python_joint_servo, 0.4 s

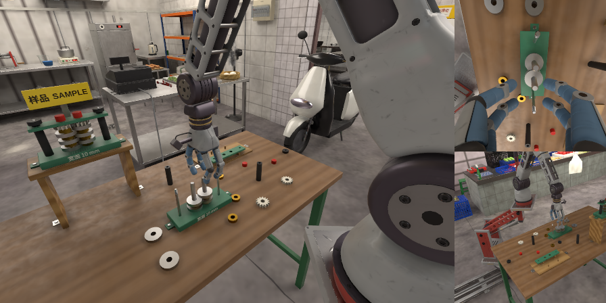R joints 43 29 120 -1 31 3, 599 -322 140, -1 -1 -100, 71 -71 0, 42, tips 19 -29 146, 18 29 146, -18 29 147, -18 -29 147. Torso joints 460. Base. Camera 501 223 516, 5 -87 -49, -100 -5 -2
arm.servo_j([0.751, 0.502, 2.093, -0.018, 0.547, 0.051])
arm.gripper.move(0.042)
arm.move_thumb(0.019, -0.029, 0.146)
arm.move_index(0.018, 0.029, 0.146)
arm.move_middle(-0.018, 0.029, 0.147)
arm.move_ring(-0.018, -0.029, 0.147)
torso.move(0.460)
base.move(0.000, 0.000, 0.000)

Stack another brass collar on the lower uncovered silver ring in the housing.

arm.servo_j([0.819, 0.443, 2.218, -0.017, 0.478, -0.728])
arm.move_thumb(0.018, -0.030, 0.146)
